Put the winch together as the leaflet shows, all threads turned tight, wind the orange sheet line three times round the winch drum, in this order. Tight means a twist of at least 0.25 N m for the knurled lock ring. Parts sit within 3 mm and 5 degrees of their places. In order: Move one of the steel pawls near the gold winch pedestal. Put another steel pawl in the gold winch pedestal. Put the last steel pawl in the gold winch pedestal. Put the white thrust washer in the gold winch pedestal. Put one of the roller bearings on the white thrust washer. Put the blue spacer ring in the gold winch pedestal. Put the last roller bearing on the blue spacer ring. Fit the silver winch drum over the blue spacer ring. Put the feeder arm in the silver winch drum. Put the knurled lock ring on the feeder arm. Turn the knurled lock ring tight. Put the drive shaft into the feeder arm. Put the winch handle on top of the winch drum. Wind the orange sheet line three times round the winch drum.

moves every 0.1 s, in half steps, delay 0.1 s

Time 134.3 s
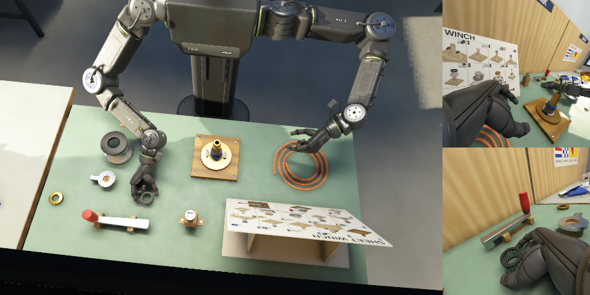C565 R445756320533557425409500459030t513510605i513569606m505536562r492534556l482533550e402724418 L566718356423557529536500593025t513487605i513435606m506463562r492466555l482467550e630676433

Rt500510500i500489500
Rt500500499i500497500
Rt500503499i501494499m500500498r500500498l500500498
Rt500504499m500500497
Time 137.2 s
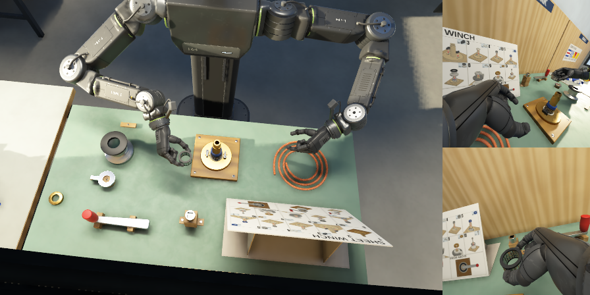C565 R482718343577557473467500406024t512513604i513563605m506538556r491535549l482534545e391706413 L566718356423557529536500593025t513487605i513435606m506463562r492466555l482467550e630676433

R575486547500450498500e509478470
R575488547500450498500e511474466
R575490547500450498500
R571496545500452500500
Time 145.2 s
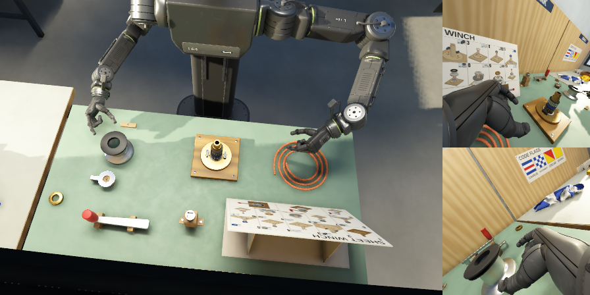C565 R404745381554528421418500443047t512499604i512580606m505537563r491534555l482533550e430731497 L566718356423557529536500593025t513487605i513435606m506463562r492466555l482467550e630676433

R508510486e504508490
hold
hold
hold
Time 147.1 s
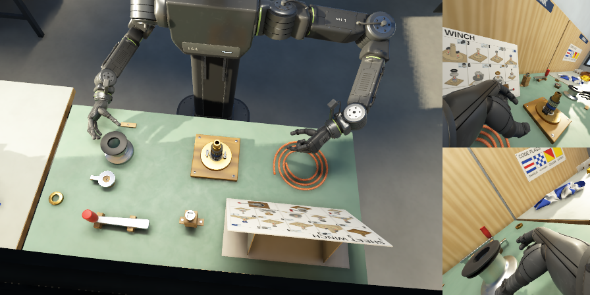C565 R405747379554528421418500443081t512490603i518588605m503584606r489584603l476579590e430732495 L566718356423557529536500593025t513487605i513435606m506463562r492466555l482467550e630676433

Rr500506499l500509495
R506500492
R516500480500502498500
R525502466
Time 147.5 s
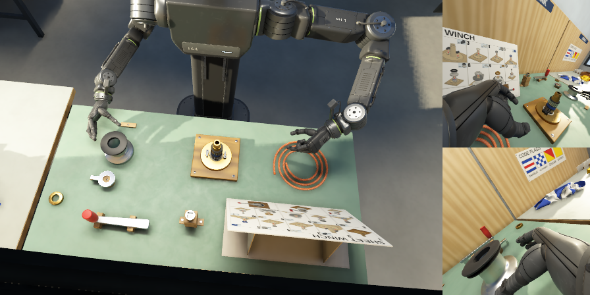C565 R406747378554528421417500444081t512490603i518587605m503589605r489590602l477585587e431733494 L566718356423557529536500593025t513487605i513435606m506463562r492466555l482467550e630676433

R533504453
R537504449e521534456
R535504449e513528458
R529504455e505520466
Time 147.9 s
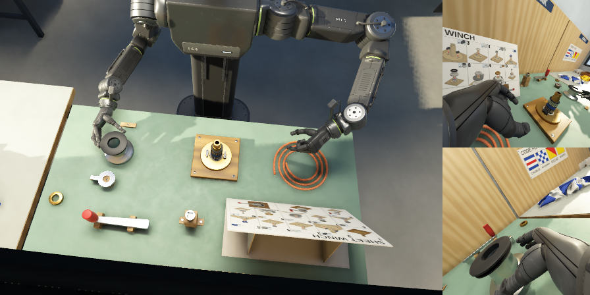C565 R412747370554527420417501444081t512490603i518587605m503589605r489590602l477585587e435738488 L566718356423557529536500593025t513487605i513435606m506463562r492466555l482467550e630676433

R523502466e503516472
R516502478e502510482
R508500488
hold
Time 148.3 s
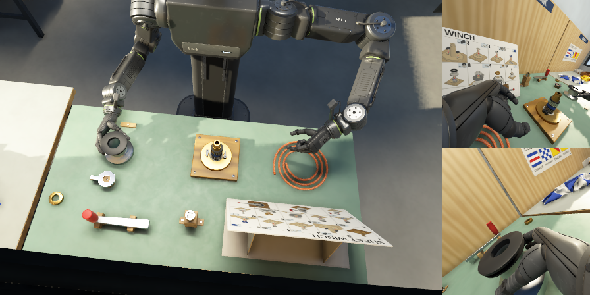C565 R415748365554527420417501444081t512490603i518587605m503589605r489590602l477585587e435740484 L566718356423557529536500593025t513487605i513435606m506463562r492466555l482467550e630676433

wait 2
Rt500503501i500497501m500497500r500496500l500496502
Rt500508502i500491501m500492500r500491500l500492504
Rt500511501i500489500m500489500r500488500l500494503
R500500502t500512500m500489499r500488500l499501500
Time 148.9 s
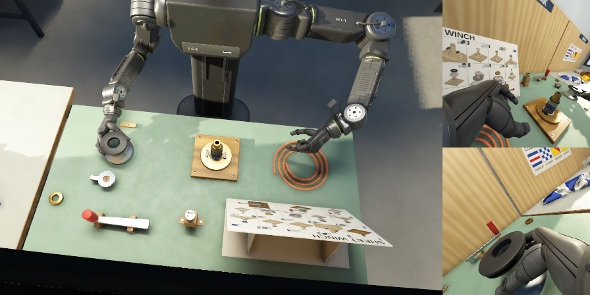C565 R415748365554528420417500444075t512494605i518581607m503584605r489584602l477581589e435740484 L566718356423557529536500593025t513487605i513435606m506463562r492466555l482467550e630676433

Rt500510499i500496498m500488499r500488500
Rt500510500i500494499m500488500r500488500
Rt500498500i500489500m500489500r500489500
Rt501510500i500496500m500500501r499496500l500499500
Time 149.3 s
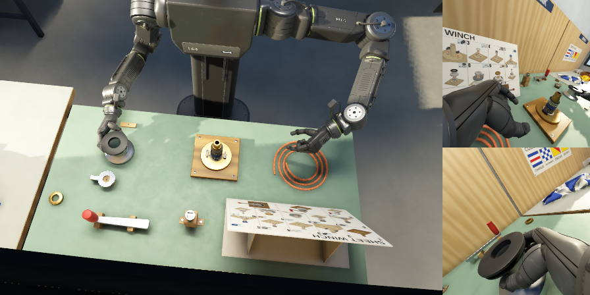C565 R415748365554528420417500444056t512503604i518572605m503571605r490573602l477582589e435740484 L566718356423557529536500593025t513487605i513435606m506463562r492466555l482467550e630676433

Rt502526498i500493500m500498500r499499500
Rt503541492i500489499m500497499r499502500l500498501
Rt503540492i500487499m500494498r499500500l499497501
Rt503538491i500483498m500490498r499495500
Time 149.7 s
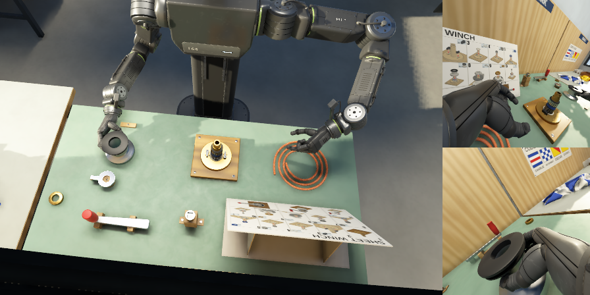C565 R415747365554528420417500444054t512506604i518572605m503572605r490573602l478581589e435740484 L566718356423557529536500593025t513487605i513435606m506463562r492466555l482467550e630676433

Rt503536492i499481498l498498501
Rr499494500l499492503
hold
Rl499499501
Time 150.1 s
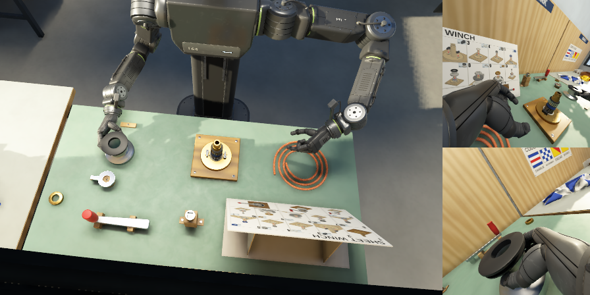C565 R415747365554528420417500444053t512506605i517571606m503571605r490572603l478579590e435740484 L566718356423557529536500593025t513487605i513435606m506463562r492466555l482467550e630676433

Rt504537491i500482498m501490498l498499501
hold
hold
Rl498497501
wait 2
R498500502l498497501
R498492502
R498480500e498500500
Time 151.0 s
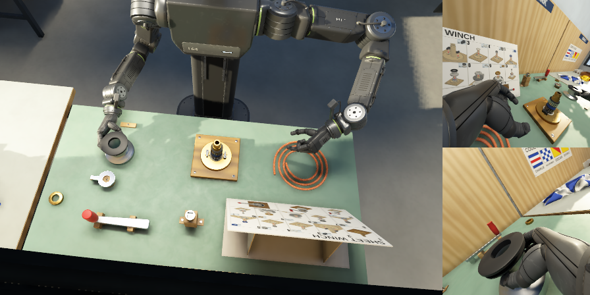C565 R415747365554528420417500444053t512506605i517571606m503571605r490572603l478579590e435740484 L566718356423557529536500593025t513487605i513435606m506463562r492466555l482467550e630676433

R504460496500498498500e492500496
R514440488498496498500e478500488
R532426473498488500500m501489498r500496499l497499500e471506473
R545418459498482500500e469514451
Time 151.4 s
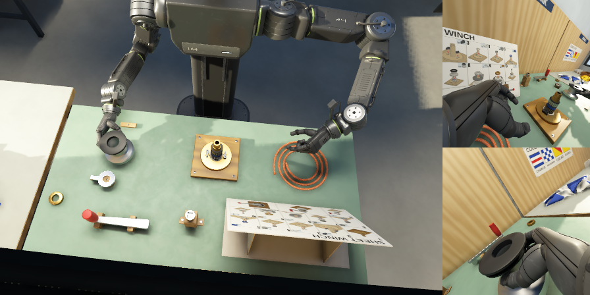C565 R416741364555528421418500443053t513506605i516572606m503572605r489570603l478576591e433741482 L565718356423557529536500593025t513487605i513435606m506463562r492466555l482467550e630676433

R555416449500478500500e471518433
R561416445500476500500e470520421
R567418447500476500500e470516415
R573422449498472500500t502537491i501481498r500496500l497501500e468512411
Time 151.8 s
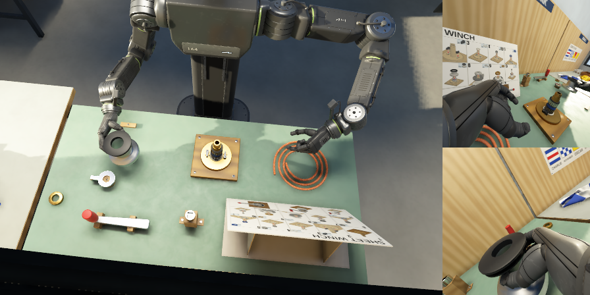C565 R426728355564528428425501433053t513506605i516572606m503571605r489569602l478575592e428744470 L566718356423557529536500593025t513487605i513435606m506463562r492466555l482467550e630676433

R579426455498470500500e470508411
R585434458498468500500e472504411
R593442464498466500500
R601452470498464498500
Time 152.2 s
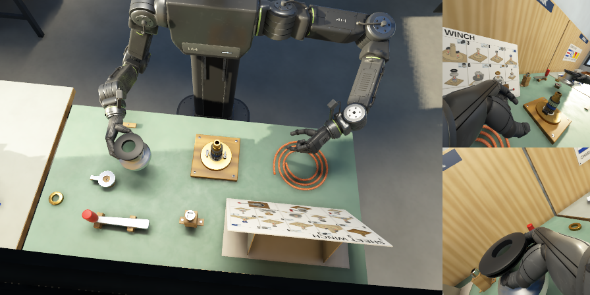C565 R439717348575528440437500422053t512506605i517572606m503572605r489570602l477577591e424745455 L566718356423557529536500593025t513487605i513435606m506463562r492466555l482467550e630676433

R608460476500462498500
R610468482500460500500
R612474490500458500500
R614480496498458500500
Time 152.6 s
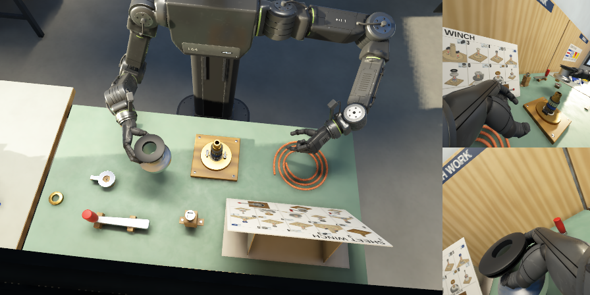C565 R458711344586527457455500411053t512506605i517572606m503572605r489570602l477577591e422744443 L566718356423557529536500593025t513487605i513435606m506463562r492466555l482467550e630676433

R614482506498460500500
R614482514498460500500
R612482524500462500500l497500500
R611484534500462498500
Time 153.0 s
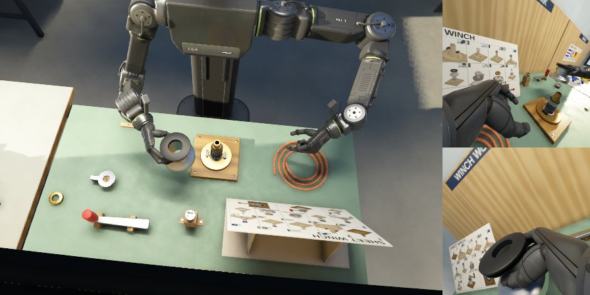C565 R477709345593528478477500403053t512506605i517572606m503572605r489570602l477577591e424743434 L566718356423557529536500593025t513487605i513435606m506463562r492466555l482467550e630676433

R605486544500464498500
R601490552498466498500
R591496552498468500500
R577504547500474500500
